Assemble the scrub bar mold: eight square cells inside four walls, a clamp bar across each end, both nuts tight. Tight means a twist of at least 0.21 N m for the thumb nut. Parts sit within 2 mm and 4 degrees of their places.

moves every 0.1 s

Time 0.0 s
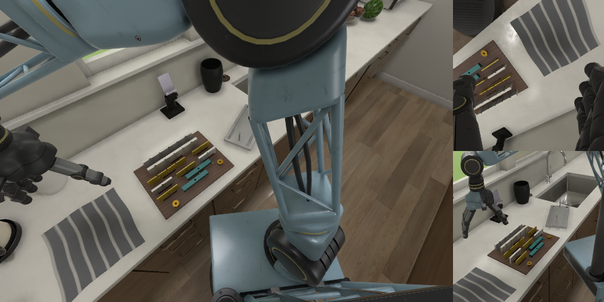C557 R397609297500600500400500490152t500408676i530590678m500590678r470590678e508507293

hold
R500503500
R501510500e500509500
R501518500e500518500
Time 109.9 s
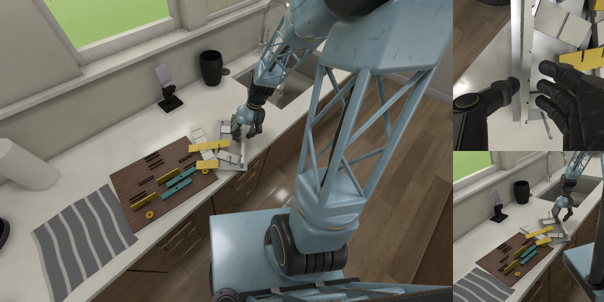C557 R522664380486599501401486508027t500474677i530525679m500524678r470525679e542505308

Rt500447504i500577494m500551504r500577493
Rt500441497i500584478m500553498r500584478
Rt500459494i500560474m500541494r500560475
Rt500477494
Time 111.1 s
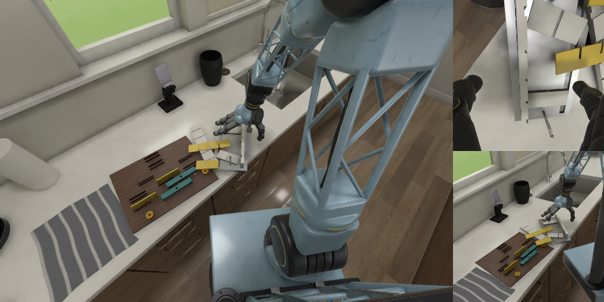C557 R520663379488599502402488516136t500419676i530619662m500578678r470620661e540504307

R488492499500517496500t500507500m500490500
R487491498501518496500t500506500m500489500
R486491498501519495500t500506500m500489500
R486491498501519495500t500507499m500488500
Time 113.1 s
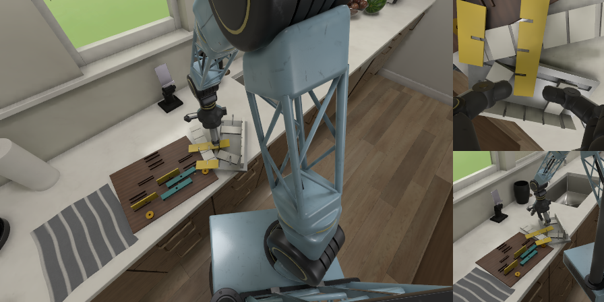C557 R489663377510600500487501599044t500464662i530623658m500531659r470621660e511509304

R496521499500506500500m500503501r500504496
R500517499r500502498
R501510500
hold
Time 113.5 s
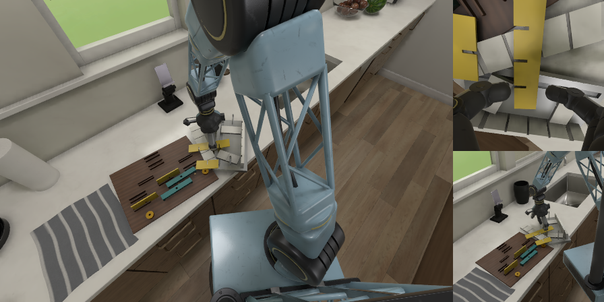C557 R488669377510599499493501600047t500464658i530625657m500534660r470624657e508512308

hold
R500500500
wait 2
R501502500
R501505499499500499500
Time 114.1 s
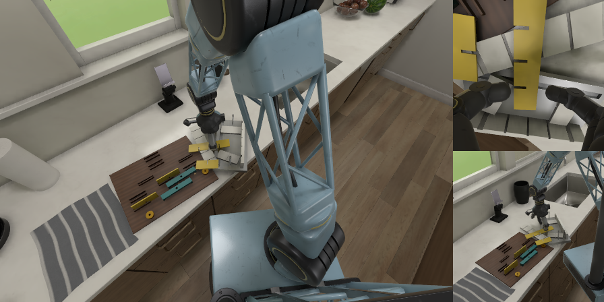C557 R488670377510599499492501600047t500464658i530625657m500534660r470624657e507512308

R502510499499500497500
R502513499499500497500
R502511499499500497500
R502507499
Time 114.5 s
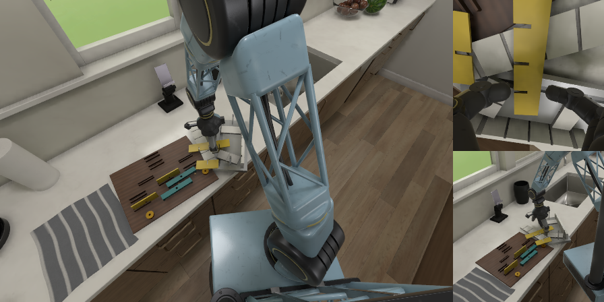C557 R489674376514599498493503600047t500464658i530625657m500534660r470624657e504514311

hold
hold
R500500500
hold
hold
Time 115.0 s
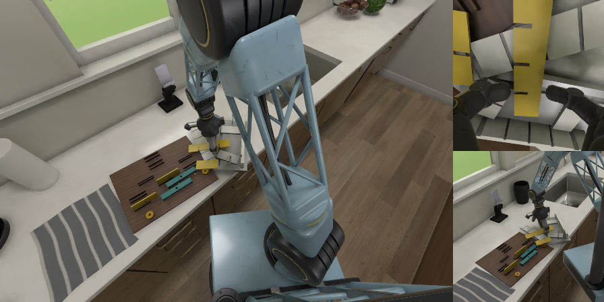C557 R489675376514599498493503600047t500464658i530625657m500534660r470624657e503515311

R501501500
R501503500
R501505500
R501506500
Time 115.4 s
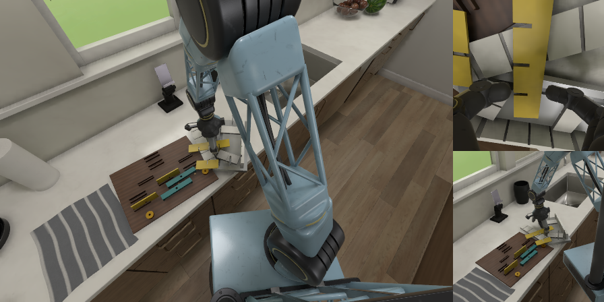C557 R489676376514599498493503600047t500464658i530625657m500534660r470624657e503515312

R501506500
R501506499
R501506499
hold
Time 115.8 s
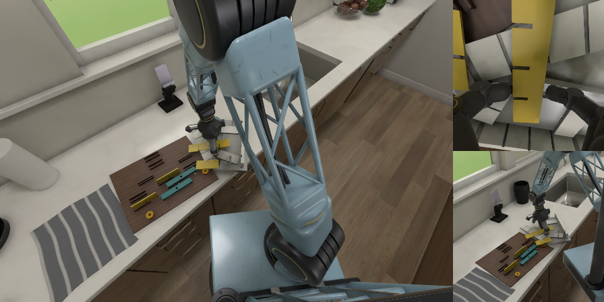C557 R490679376514599498493503600047t500464658i530625657m500534660r470624657e502516313

hold
hold
Rt500502500m500498500
Rt500505500m500494500
Rt500508500m500491500
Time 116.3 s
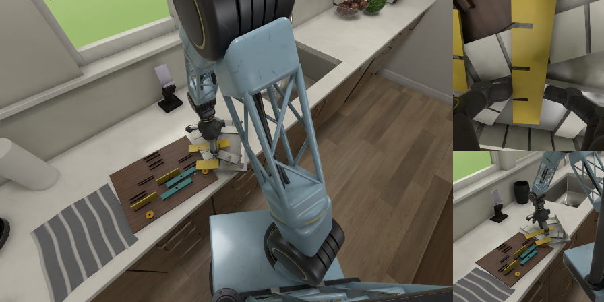C557 R490679376514599498493503600042t500466658i530625657m500531660r470624657e502517313

Rm500494500
Rt500501500m500499500
Rt500502499i500499501m500497498r500498502
Rt500503498i500494505m500494497r500493506
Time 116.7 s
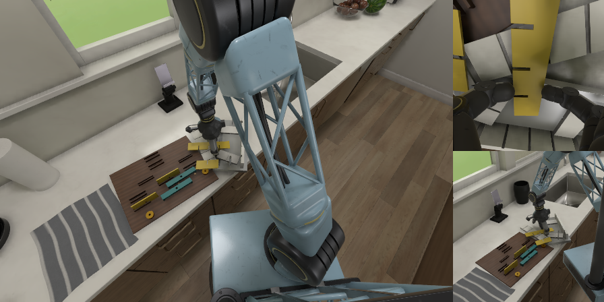C557 R490679376514599498493503600036t500469658i530624657m500528660r470624658e502517313

Ri500491508
Rt500504498r500492506
Ri500492506r500492506
Ri500492506r500492506
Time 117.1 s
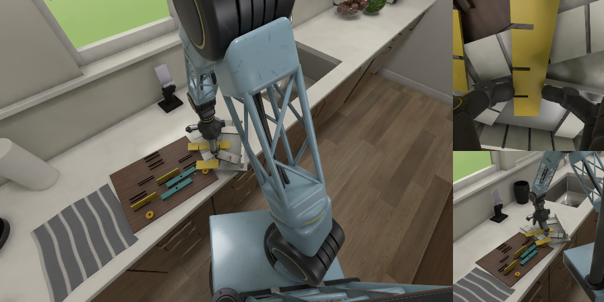C557 R490679376514599498493503600036t500469658i530614666m500528660r470615665e502517313

Ri500492506r500492505
Ri500492505r500492505
Ri500496502r500492505
Rr500492505
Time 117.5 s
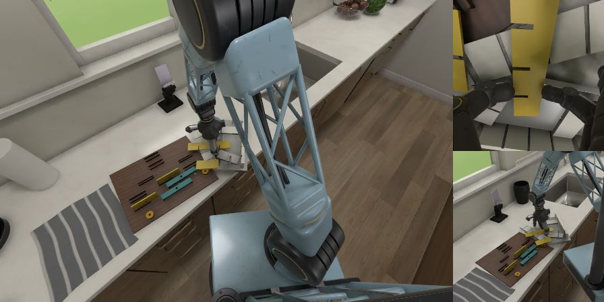C557 R490679376514599498492503600036t500469658i530606671m500528660r470609669e502516313

R501497500i500496502r500492505
R501494500i500494503r500492505
R501492500i500493504r500492504
R501491500
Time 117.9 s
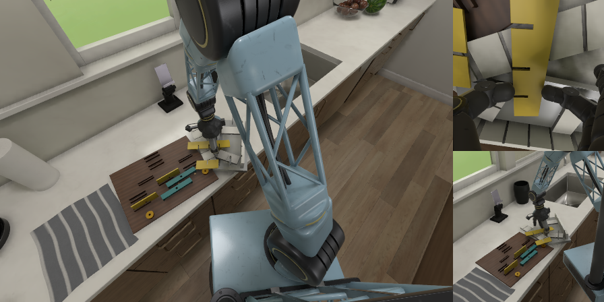C557 R490677376514599498492503600036t500469658i530601674m500528660r470601674e502516312

R500489500i500495502r500496502
R500487500i500497501r500495502
R500486500
R500486500i500498501
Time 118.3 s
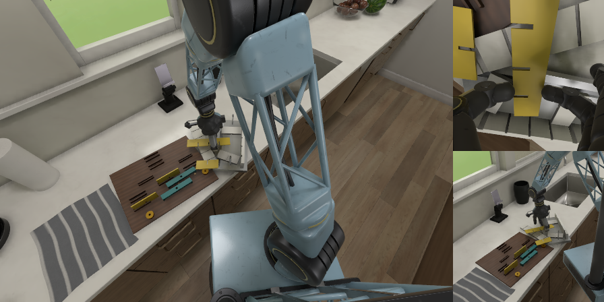C557 R490671376514599498493503600036t500469658i530597675m500528660r470596676e505513309

R500485500
R500486500
R500491500
hold
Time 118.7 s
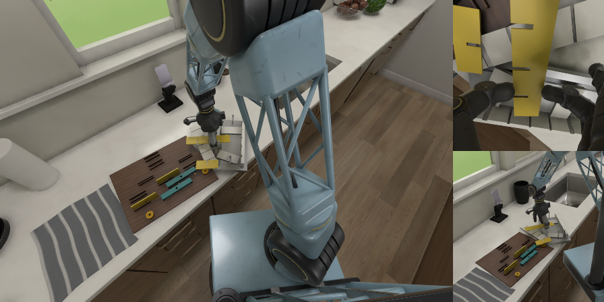C557 R490667376514599498493503600036t500469658i530595676m500528660r470595676e507511307

R500499500
hold
hold
R500498500
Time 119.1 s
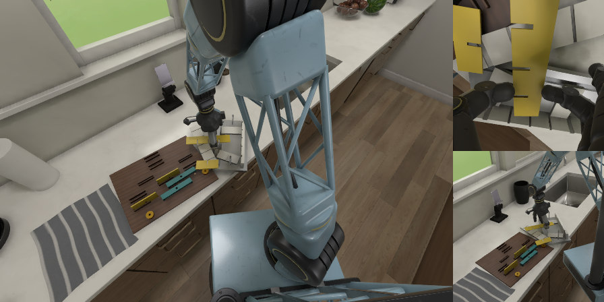C557 R490667376514599498493503600036t500469658i530595676m500528660r470595676e507511306

R500495500
R500486500
R501477500500499500500
R504475501500496500500
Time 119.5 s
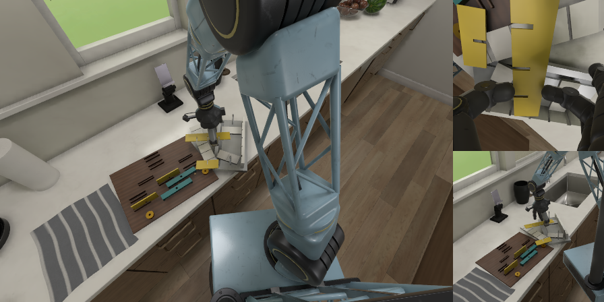C557 R490660376514599498492503600036t500469658i530595676m500528660r470595676e510509304

R507478502500492500500
R509482504500489500500
R510484504501488500500
R512489504501486500500
